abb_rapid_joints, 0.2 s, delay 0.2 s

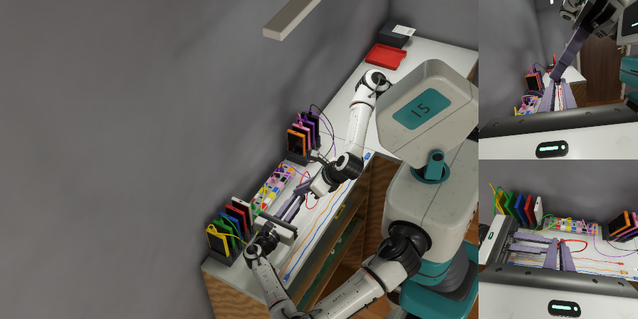R joints 115 -3 -93 106 -105 93 109, 430 82 212, 64 0 -77, 0 -100 0, 7. L joints 56 63 -72 101 -10 55 -102, 428 92 187, -1 -100 0, -100 1 0, 15. Torso joints 354. Base. Camera -141 1035 1544, 44 -53 -72, -83 -55 -11
T_ROB_R: MoveAbsJ [114.8,-2.7,-92.8,106.4,-105.1,92.6,109.3], vmax, fine, tool0;
T_ROB_R: g_MoveTo 6.9;
T_ROB_L: MoveAbsJ [55.9,63.4,-72.2,100.8,-9.7,54.5,-102.4], vmax, fine, tool0;
T_ROB_L: g_MoveTo 14.9;
Set_torso [353.7];
Set_base [0.0,0.0,0.0];

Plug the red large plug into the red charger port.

T_ROB_R: MoveAbsJ [114.8,-2.8,-92.8,106.3,-105.1,92.5,109.3], vmax, fine, tool0;
T_ROB_R: g_MoveTo 0.0;
T_ROB_L: g_MoveTo 27.9;
